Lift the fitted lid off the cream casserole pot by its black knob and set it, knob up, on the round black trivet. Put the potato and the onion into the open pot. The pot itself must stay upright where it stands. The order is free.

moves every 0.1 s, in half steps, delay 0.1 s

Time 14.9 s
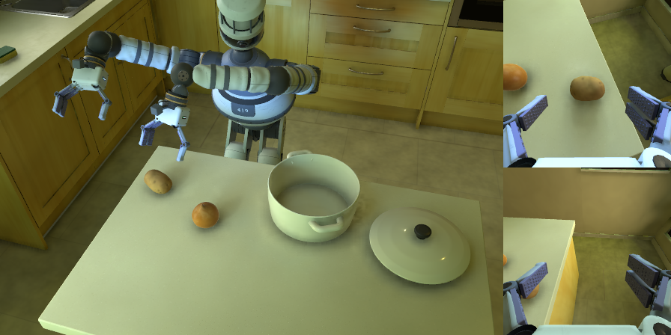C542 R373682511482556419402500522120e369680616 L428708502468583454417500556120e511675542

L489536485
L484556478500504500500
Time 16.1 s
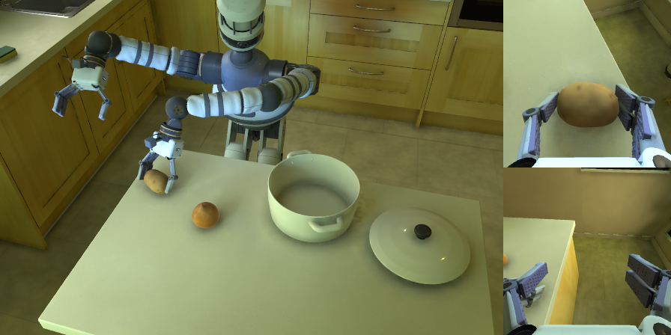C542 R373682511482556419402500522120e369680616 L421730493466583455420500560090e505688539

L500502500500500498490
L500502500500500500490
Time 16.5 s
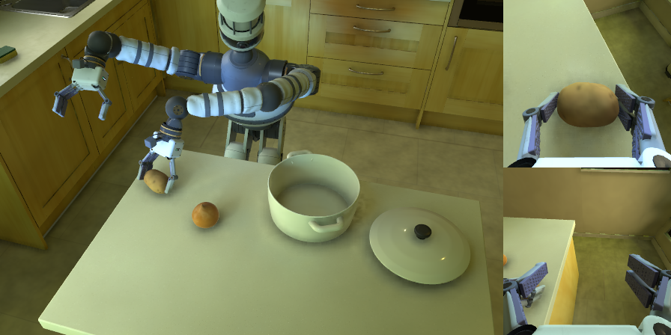C542 R373682511482556419402500522120e369680616 L421730493466583455420500560090e505688539

L501484504
L507462506
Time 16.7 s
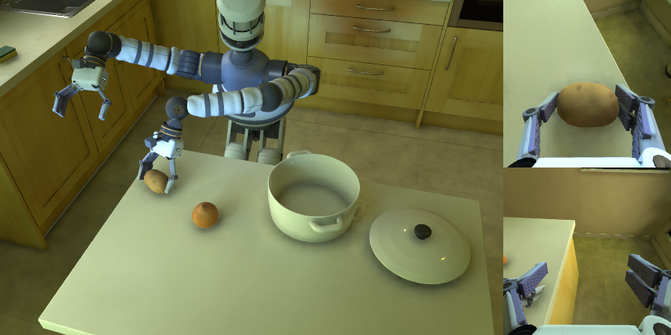C542 R373682511482556419402500522120e369680616 L421729494466583455420500560090e505687539

L526434503500496498500
L548418496502492498500
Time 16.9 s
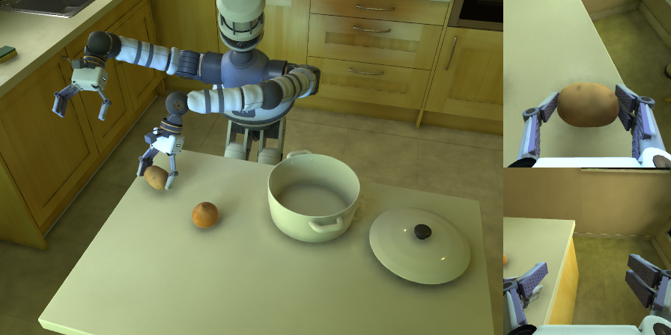C542 R373682511482556419402500522120e369680616 L422725494466583455420500560090e505686540

L575422483502488498500e553460493
L598436469502482498500e571470484
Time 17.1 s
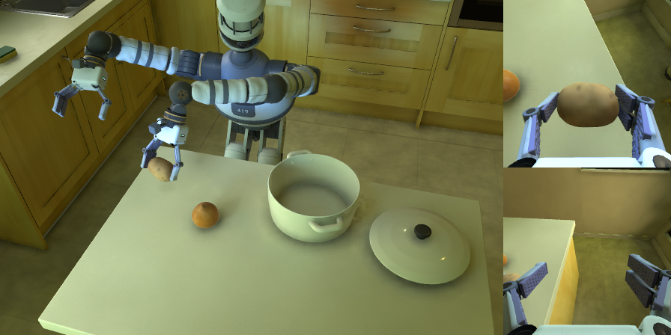C542 R373682511482556419402500522120e369680616 L428716493468583454418500557090e508681540

L611446460502480498500e577476483
L613450458502478498500
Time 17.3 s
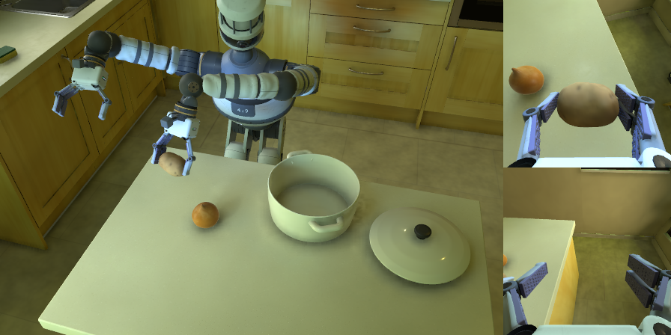C542 R373682511482556419402500522120e369680616 L439710490471583453414500551090e516677538

L611450460502478498500
L614450461502478498500
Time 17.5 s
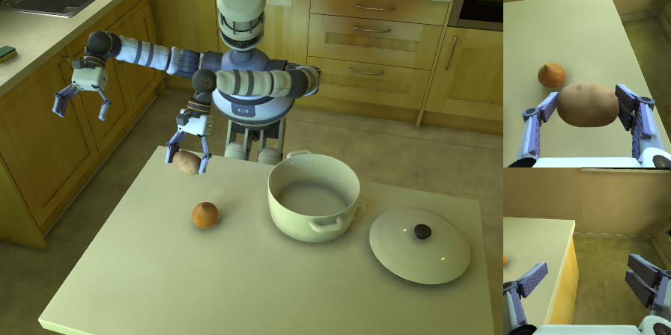C542 R373682511482556419402500522120e369680616 L450705486475584451411499545090e524675537

L617456459502478498500e564484499
L619462458502478498500e562492499
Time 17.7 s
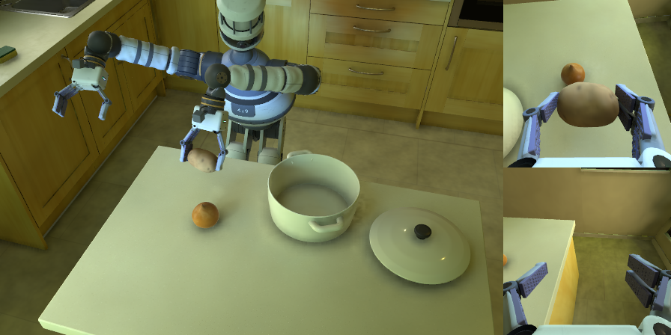C542 R373682511482556419402500522120e369680616 L462700482479584450408499538090e531672537

L621468458503478496500e559494502
L621476458503476496500e554498503
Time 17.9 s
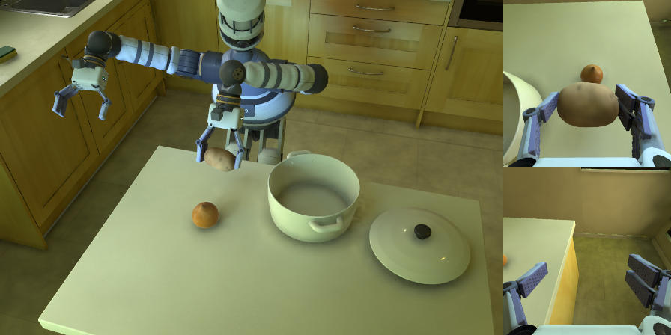C542 R373682511482556419402500522120e369680616 L474696477483585450405499531090e538671537

L624480456502476498500
L624490456502476498500
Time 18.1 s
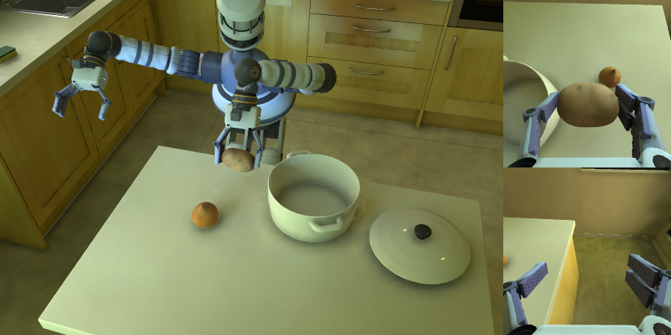C542 R373682511482556419402500522120e369680616 L487694473487585449403500523090e544671537

L622494456500476498500
L621500458500476498500
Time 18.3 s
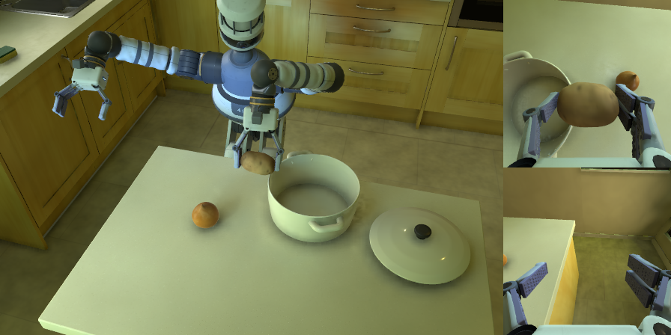C542 R373682511482556419402500522120e369680616 L503693467493586449401500513090e552671538

L621510460502478498500e545516501
L619518459502478498500e539520498
